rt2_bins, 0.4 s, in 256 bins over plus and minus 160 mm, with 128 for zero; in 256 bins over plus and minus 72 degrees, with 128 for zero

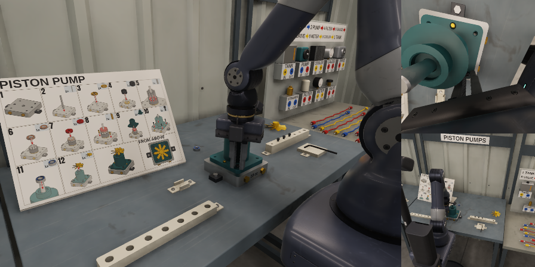R 361 54 54, 0 0 -100, -89 -46 0, 13. Base. Camera -19 519 352, 70 -62 -34, -66 -75 1

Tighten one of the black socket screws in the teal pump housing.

0 127 126 128 129 128 208 225 128 128 128
